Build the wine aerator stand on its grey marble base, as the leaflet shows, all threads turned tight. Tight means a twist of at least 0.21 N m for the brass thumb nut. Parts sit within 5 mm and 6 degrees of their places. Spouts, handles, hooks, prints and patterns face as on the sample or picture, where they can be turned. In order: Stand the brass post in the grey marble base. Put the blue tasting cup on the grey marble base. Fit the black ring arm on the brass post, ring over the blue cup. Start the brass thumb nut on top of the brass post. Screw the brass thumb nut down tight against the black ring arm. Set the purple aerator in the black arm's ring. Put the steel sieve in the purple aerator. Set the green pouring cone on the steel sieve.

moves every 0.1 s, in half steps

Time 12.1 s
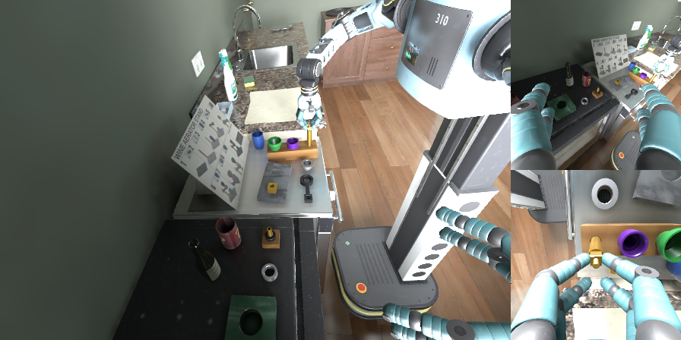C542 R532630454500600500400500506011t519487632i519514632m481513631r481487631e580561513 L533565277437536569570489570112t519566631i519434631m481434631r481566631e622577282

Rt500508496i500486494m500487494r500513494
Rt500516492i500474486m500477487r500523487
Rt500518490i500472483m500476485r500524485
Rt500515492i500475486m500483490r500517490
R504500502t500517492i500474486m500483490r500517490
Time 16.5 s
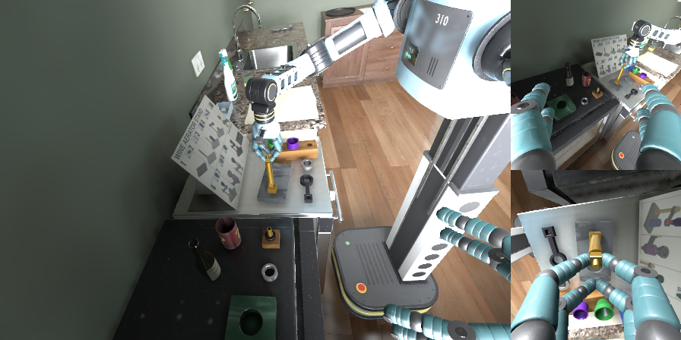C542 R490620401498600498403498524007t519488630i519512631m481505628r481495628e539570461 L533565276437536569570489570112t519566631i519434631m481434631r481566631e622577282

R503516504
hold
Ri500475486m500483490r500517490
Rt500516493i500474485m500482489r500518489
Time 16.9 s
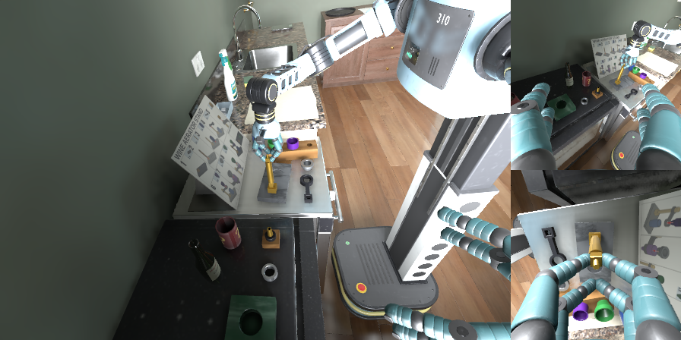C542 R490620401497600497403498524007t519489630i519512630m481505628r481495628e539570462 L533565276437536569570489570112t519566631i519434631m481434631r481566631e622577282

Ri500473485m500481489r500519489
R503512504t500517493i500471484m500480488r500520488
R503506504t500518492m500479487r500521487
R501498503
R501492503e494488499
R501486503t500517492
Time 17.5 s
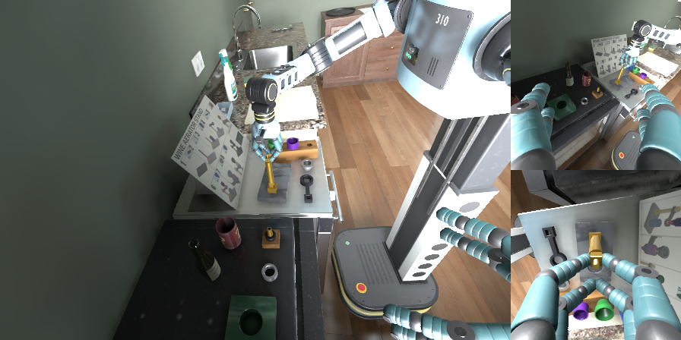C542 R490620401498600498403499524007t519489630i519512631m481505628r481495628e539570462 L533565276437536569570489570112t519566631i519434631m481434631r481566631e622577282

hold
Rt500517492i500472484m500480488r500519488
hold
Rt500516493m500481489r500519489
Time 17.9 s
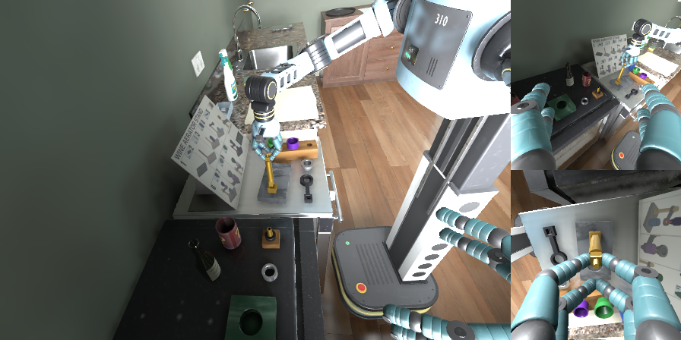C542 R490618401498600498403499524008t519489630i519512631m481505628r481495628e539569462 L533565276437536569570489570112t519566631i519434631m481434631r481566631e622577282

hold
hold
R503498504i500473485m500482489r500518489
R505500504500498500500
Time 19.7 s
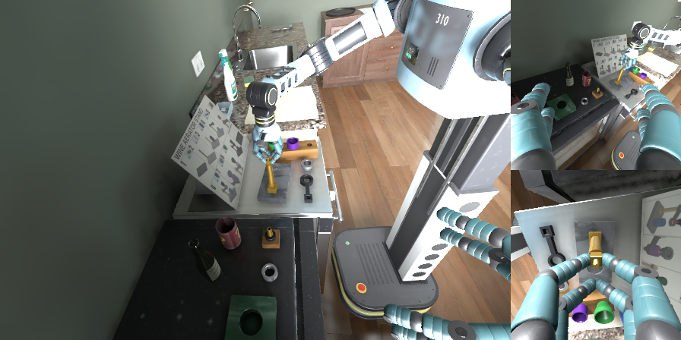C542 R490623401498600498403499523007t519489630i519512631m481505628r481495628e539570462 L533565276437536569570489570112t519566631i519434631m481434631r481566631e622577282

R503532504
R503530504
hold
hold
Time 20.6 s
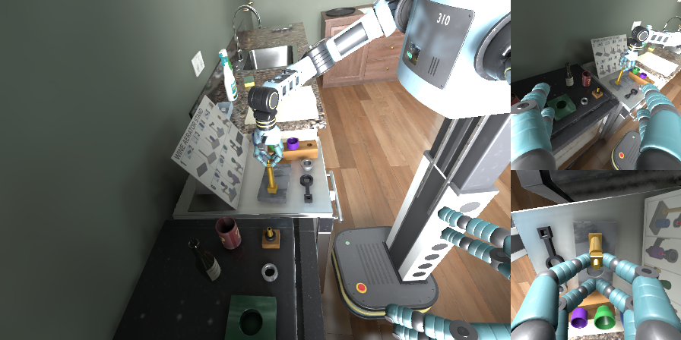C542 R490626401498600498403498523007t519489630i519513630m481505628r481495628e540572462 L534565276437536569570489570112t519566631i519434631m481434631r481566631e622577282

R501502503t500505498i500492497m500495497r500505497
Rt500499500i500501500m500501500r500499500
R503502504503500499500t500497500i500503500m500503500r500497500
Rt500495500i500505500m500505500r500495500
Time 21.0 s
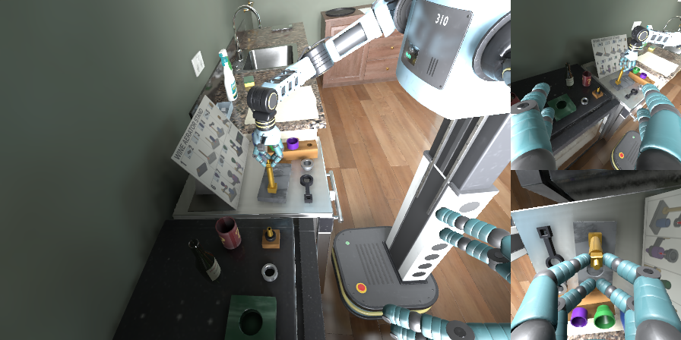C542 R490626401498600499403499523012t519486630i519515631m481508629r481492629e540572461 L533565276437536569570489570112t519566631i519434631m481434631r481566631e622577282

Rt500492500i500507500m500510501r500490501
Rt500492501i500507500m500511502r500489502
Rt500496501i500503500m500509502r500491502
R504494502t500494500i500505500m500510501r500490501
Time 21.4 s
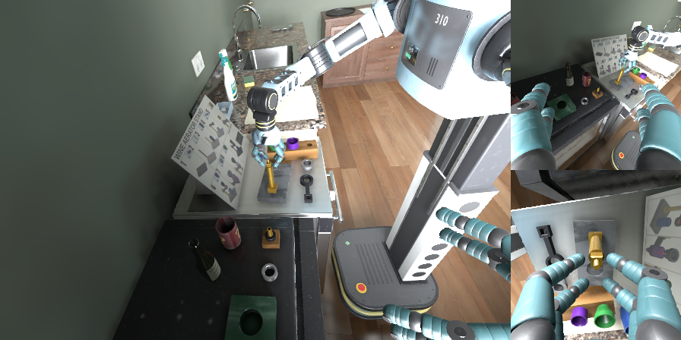C542 R490626401499600499403499523026t519479631i519521631m481518630r481482630e540572461 L533565276437536569570489570112t519566631i519434631m481434631r481566631e622577282

R502476501t500484500i500516500m500520501r500480501
R502456505500504500500
R500448520495528502500i500512500
R496454540488556506500
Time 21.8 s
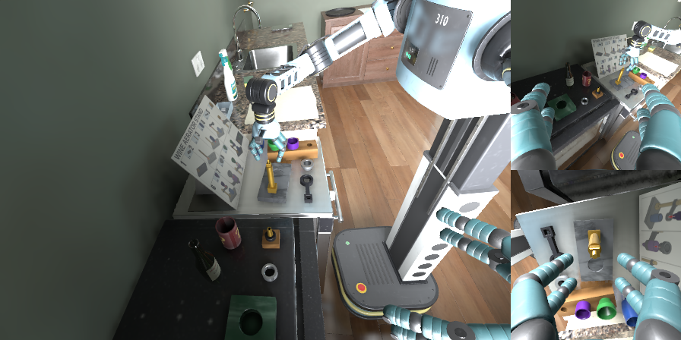C542 R490619403498600498405498532055t519464631i519536631m481535631r481465631e539570463 L533565276437536569570489570112t519566631i519434631m481434631r481566631e622577282

R492472574483574508500
R485488606485578508500e538512589
R482502627487572509500
R481510635489562508500
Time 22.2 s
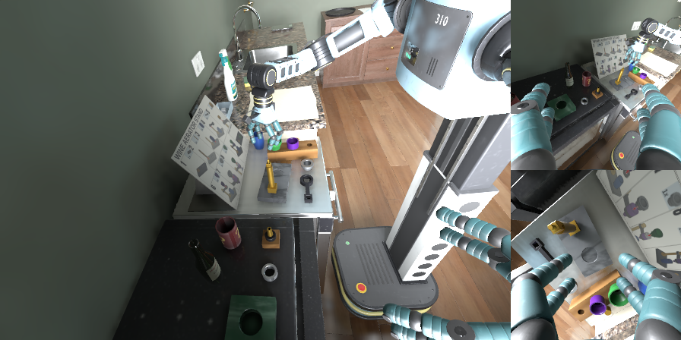C542 R487617420490599491428499570057t519463631i519537631m481537631r481463631e545572477 L533565277437536569570489570112t519566631i519434631m481434631r481566631e622577282

R482516637492554507500
R480520636494548508500
R481526635494548508500
R481530635496552509500
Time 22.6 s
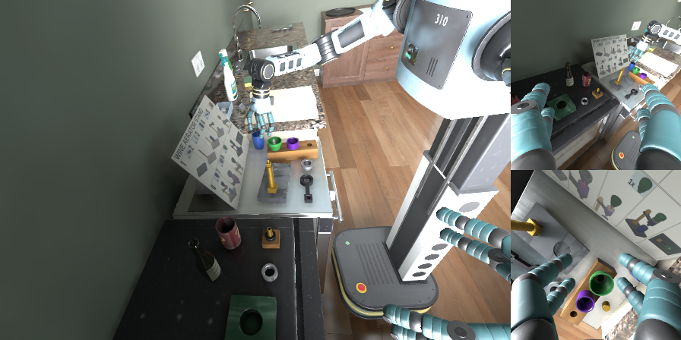C542 R483621443483598491452500588057t519463631i519537631m481537631r481463631e554573490 L533565276437536569570489570112t519566631i519434631m481434631r481566631e622577282

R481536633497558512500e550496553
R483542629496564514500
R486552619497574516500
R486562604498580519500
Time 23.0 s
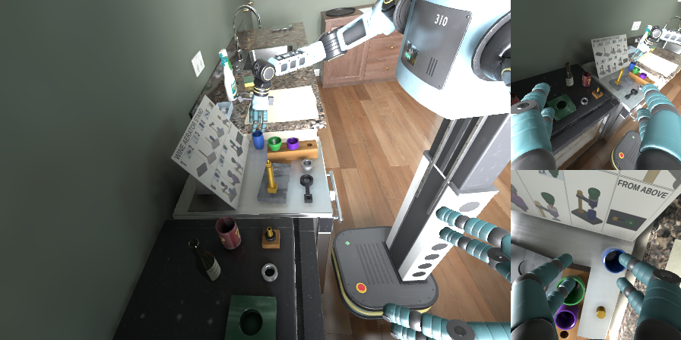C542 R479629465473596497491500600057t519463631i519537631m481537631r481463631e563573498 L533565277437536569570489570112t519566631i519434631m481434631r481566631e622577282

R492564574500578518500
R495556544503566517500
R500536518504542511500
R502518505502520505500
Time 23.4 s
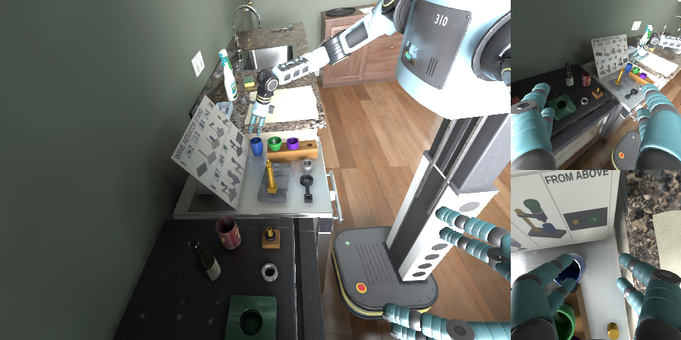C542 R478637473466594509526500597057t519463631i519537631m481537631r481463631e567577498 L533565277437536569570489570112t519566631i519434631m481434631r481566631e622577282

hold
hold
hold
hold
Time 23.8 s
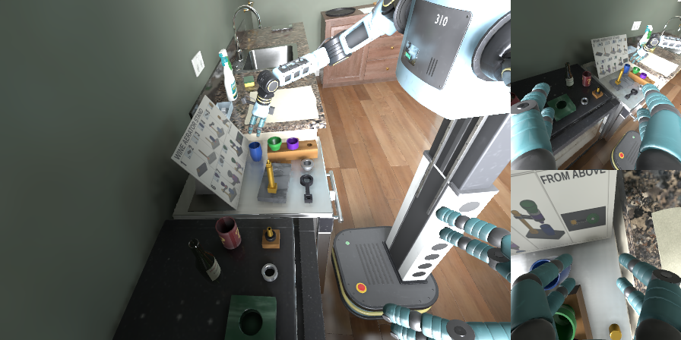C542 R478638473466594510527500596057t519463631i519537631m481537631r481463631e567577497 L533565277437536569570489570112t519566631i519434631m481434631r481566631e622577282

R501498498
R501484494500494500500
R500472482500486500500
R496474458500478500500
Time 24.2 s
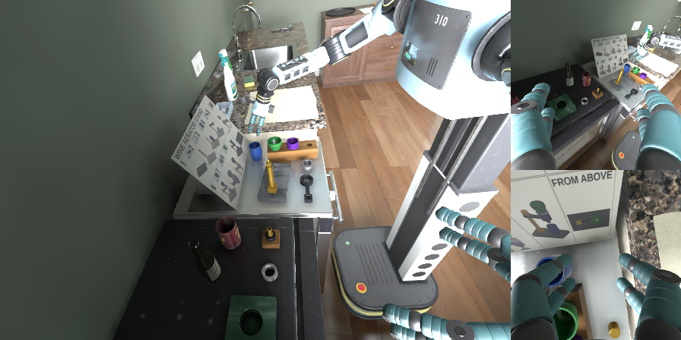C542 R478636472466594509524500597057t519463631i519537631m481537631r481463631e566577497 L533565277437536569570489570112t519566631i519434631m481434631r481566631e622577282

R490486433500474500500
R488502417500476500500e471508468
R487514414500478500500
R490520431500480500500
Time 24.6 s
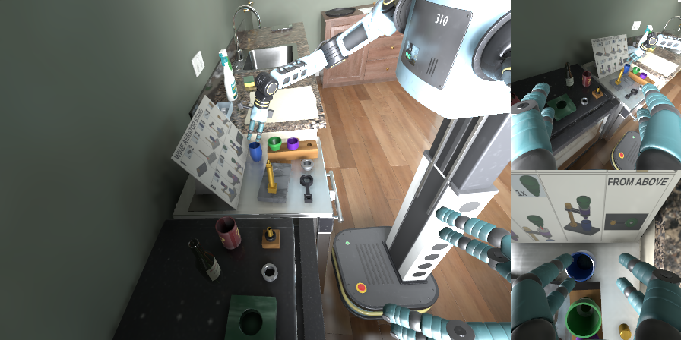C542 R475636457465594503508499600057t519463631i519537631m481537631r481463631e562578493 L533565276437536569570489570112t519566631i519434631m481434631r481566631e622577282

R494520451499482502500
R499514475
R501508489497494501500
hold
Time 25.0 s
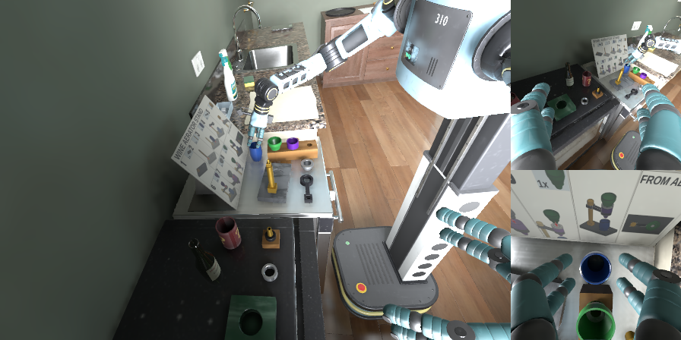C542 R475638452464593501502500600057t519463631i519537631m481537631r481463631e560580490 L533565276437536569570489570112t519566631i519434631m481434631r481566631e622577282

hold
R501498503500500500500
hold
R503508504
R503524504
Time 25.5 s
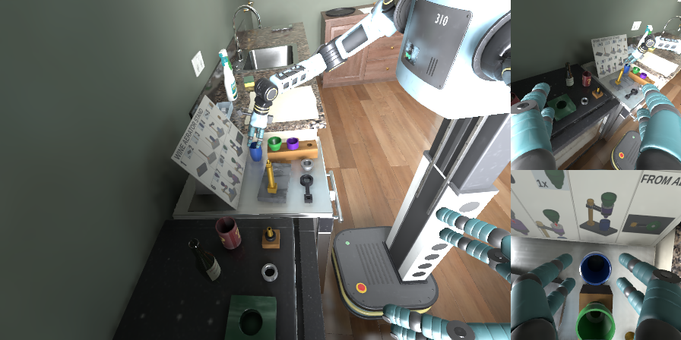C542 R474639452465594500502500600057t519463631i519537631m481537631r481463631e560580490 L533565276437536569570489570112t519566631i519434631m481434631r481566631e622577282

R504540502
R502548501
R502546501t500505500i500495500m500495500r500505500
R501538503
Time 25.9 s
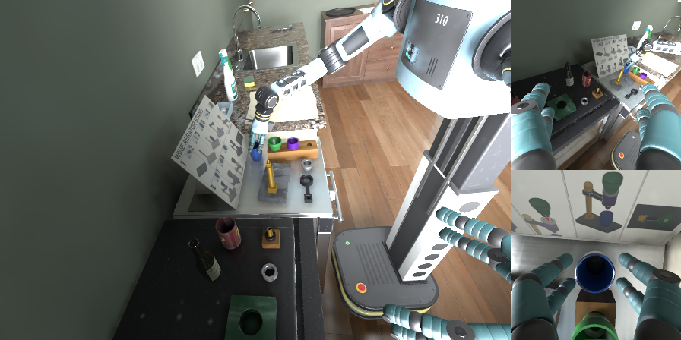C542 R475647452465594500502500600054t519465631i519535631m481535631r481465631e561582487 L533565276437536569570489570112t519566631i519434631m481434631r481566631e622577282

R502524501t500505500i500495500m500495500r500505500
R504514502t500505500i500495500m500495500r500505500
R504504502t500505500i500495500m500495500r500505500
Rt500505500i500495500m500495500r500505500
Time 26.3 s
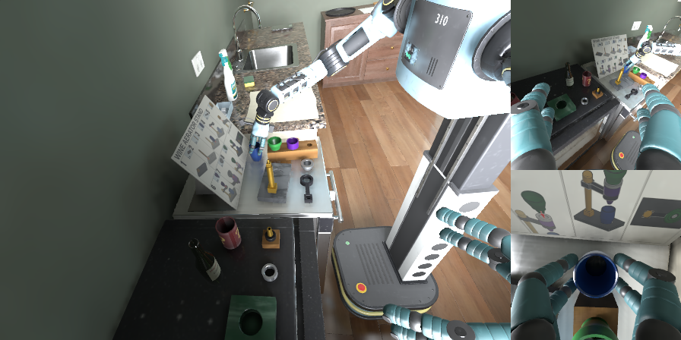C542 R475649452465594500501500600042t519471631i519530631m481530631r481470631e561583486 L533565276437536569570489570112t519566631i519434631m481434631r481566631e622577282

Rt500505500i500495500m500498500r500499500
Rt500499500i500495500m500500499r500499500
Rt500505499i500492498m500490498r500510498
Rt500511497i500483495m500480495r500520495
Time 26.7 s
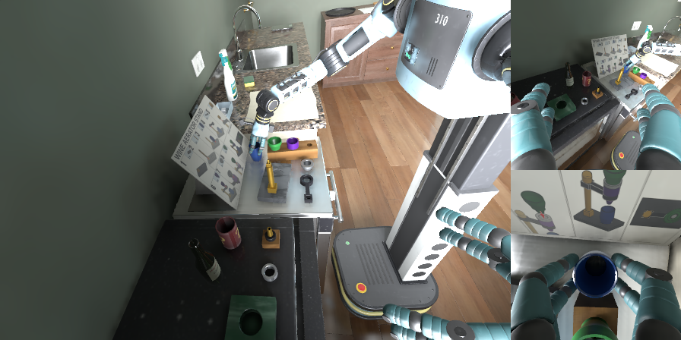C542 R475649452465594500502500600038t519472631i519527631m481529631r481471631e561583486 L533565276437536569570489570112t519566631i519434631m481434631r481566631e622577282

Rt500518495i500476492m500474492r500527491
Rr500525492
R502496501500498500500
R502478501m500475492
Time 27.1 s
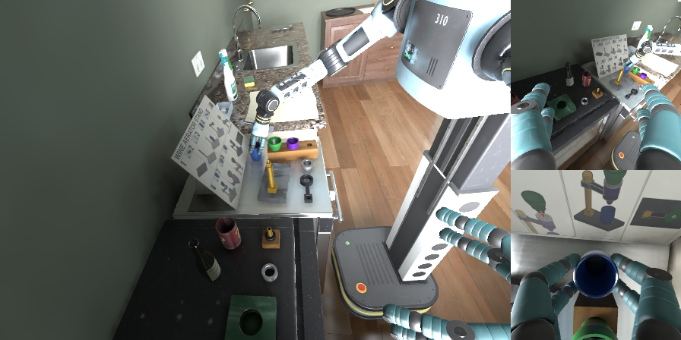C542 R475649452465594500501500600035t519474630i519526631m481528631r481473631e561583486 L533565276437536569570489570112t519566631i519434631m481434631r481566631e622577282

R502456501500496500500
R504426495500492500500e495476524
R510404489500488500500e493470528
R519398474500484500500e494470526
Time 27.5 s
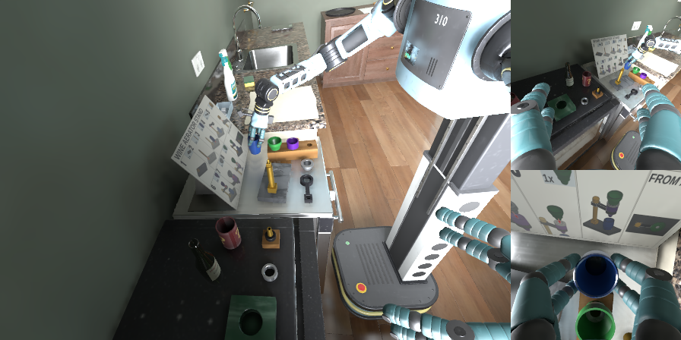C542 R475637451465594499496500600035t519474630i519526631m481528631r481473631e561580490 L533565277437536569570489570112t519566631i519434631m481434631r481566631e622577282

R530408455500480500500
R543440432500478500500
R554478415501478498500
R560514407501482498500
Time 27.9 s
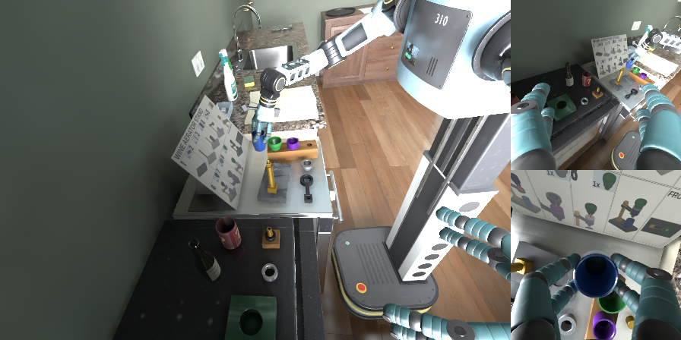C542 R483628439465594495484499599035t519474630i519526631m481528631r481473631e560578492 L533565277437536569570489570112t519566631i519434631m481434631r481566631e622577282

R560534407500484500500
R558548410498486499500
R553552417498488499500
R542550436498488499500
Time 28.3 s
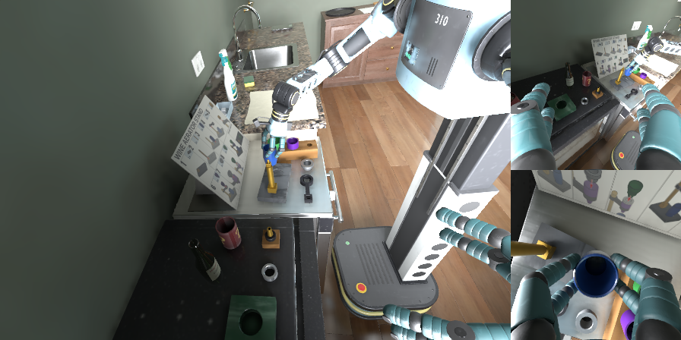C542 R492636424466594492476500597035t519474630i519526631m481528631r481473631e561583486 L533565276437536569570489570112t519566631i519434631m481434631r481566631e622577282

R531542453500488500500e502516481
R518526475
R509512491
hold
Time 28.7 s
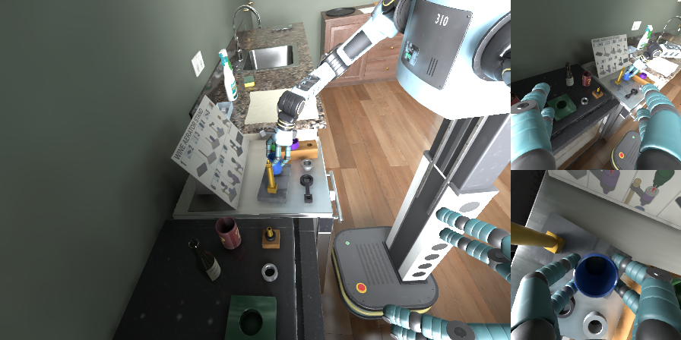C542 R495640419466594491472499596035t519474630i519526631m481528631r481473631e562586483 L533565276437536569570489570112t519566631i519434631m481434631r481566631e622577282

R504500502498498499500
hold
hold
hold
R500502500501500498500
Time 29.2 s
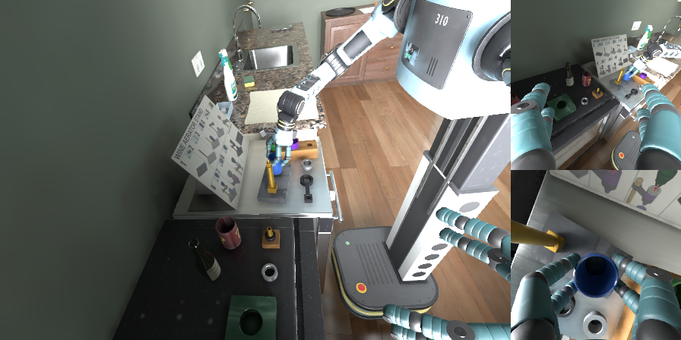C542 R495641419467594490471500596035t519474630i519526631m481528631r481473631e562586484 L533565276437536569570489570112t519566631i519434631m481434631r481566631e622577282

R500506500502500496500
R500512500502500496500
R502516501
R502516501
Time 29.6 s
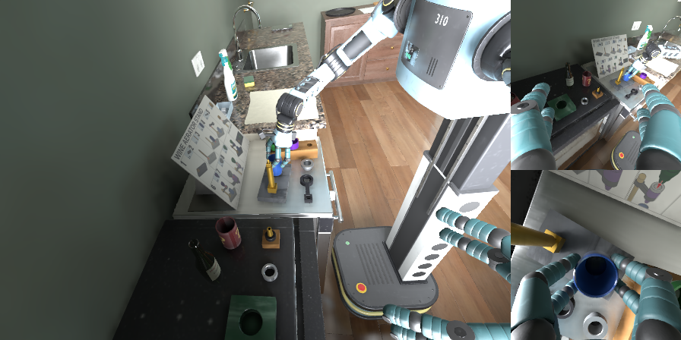C542 R495643419469595491471500596035t519474630i519526631m481528631r481473631e561586482 L533565276437536569570489570112t519566631i519434631m481434631r481566631e622577282

R502514501
hold
R503504504t500511497i501483495m501481495r501518495
Rt500504499i500494499m500493499r500506499
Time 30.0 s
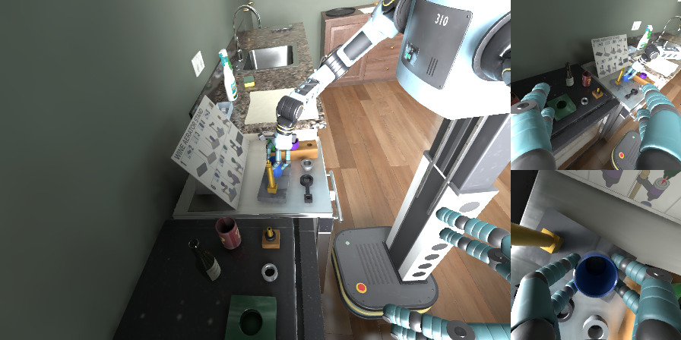C542 R495645419469595491471500596036t519474630i519526631m481528631r481473631e561587482 L533565276437536569570489570112t519566631i519434631m481434631r481566631e622577282

Rt500499500i500501500m500501500r500499500
Rt500497500i500503500m500503500r500497500
Rt500495500i500505500m500505500r500495500
Rt500492500i500508500m500507500r500493500
Rm500505500
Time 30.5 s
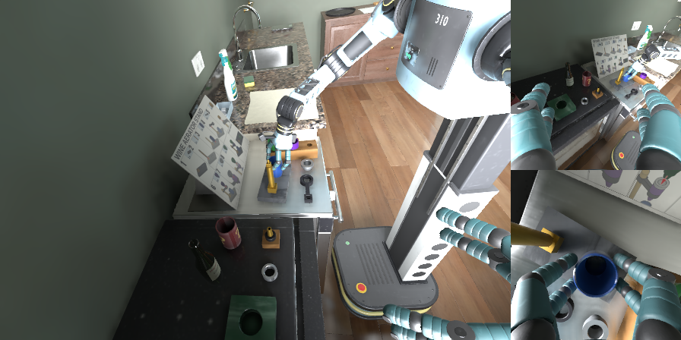C542 R495645419469594491471500596046t519468630i519531631m481532631r481468631e562587482 L533565276437536569570489570112t519566631i519434631m481434631r481566631e622577282

Rt499496501i500504500m500503500r500497500
hold
hold
R502476501
R502452501501496498500t500505500i500495500m500495500r500505500
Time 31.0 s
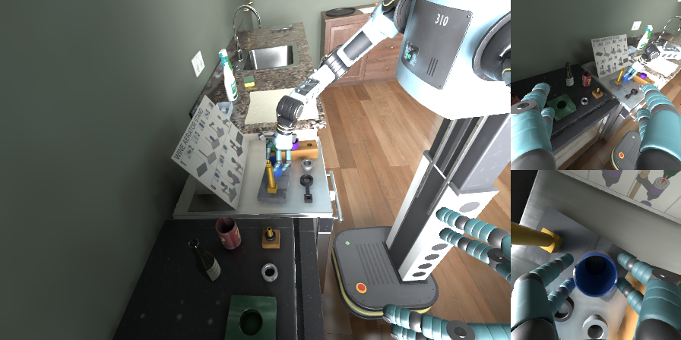C542 R495644419469594491471500596054t518464631i519535631m481535631r481465631e561586482 L533565276437536569570489570112t519566631i519434631m481434631r481566631e622577282

R505424498503478495500
R511412492505456489500t500505500i500495500m500495500r500505500
R525424474509432482500t500505500i500495500m500495500r500505500e458462500
R540452457512418479500t500502500i500499500m500498500r500502500e455468483
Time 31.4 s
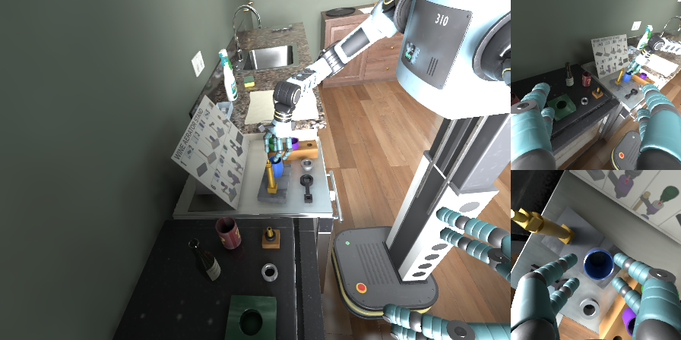C542 R496632418474596488457499590045t518469631i519530631m481531631r481469631e557582484 L533565276437536569570489570112t519566631i519434631m481434631r481566631e622577282

R556496438514414480500t500506499i500492499m500491499r500508499e460484463
R566534425515420483500t500502500i500498500m500497500r500503500
R573564421515432487500t500506499i500492499m500492499r500508499
R573578421513444491500t500499500i500501500m500501500r500499500
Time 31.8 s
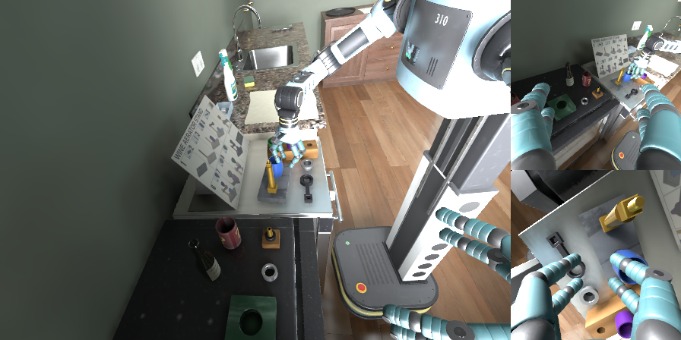C542 R507634405492599489417499555035t518474631i519525631m481525631r481475631e552581476 L533565276437536569570489570112t519566631i519434631m481434631r481566631e622577282

R571586425512446493500t500499500
R566586430512446493500i500503501
R550574446513444495500
R535556463512448497500
